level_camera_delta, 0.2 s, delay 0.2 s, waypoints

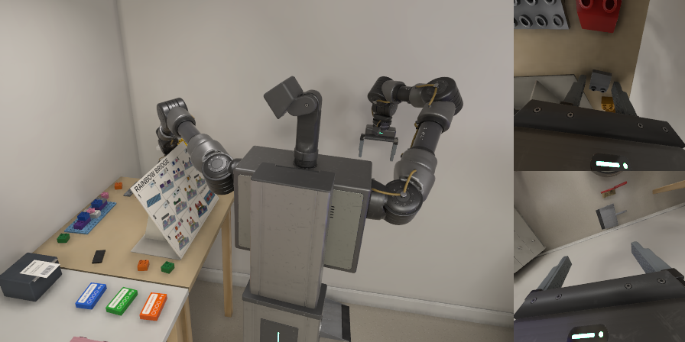R 488 585 1316, 0 100 0, -95 0 30, 110. L -322 814 1456, 34 91 -22, 55 0 84, 48. Base. Camera 833, 1 45 89, 100 -1 0

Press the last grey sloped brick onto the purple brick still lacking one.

R500500500 L500500500499500500500
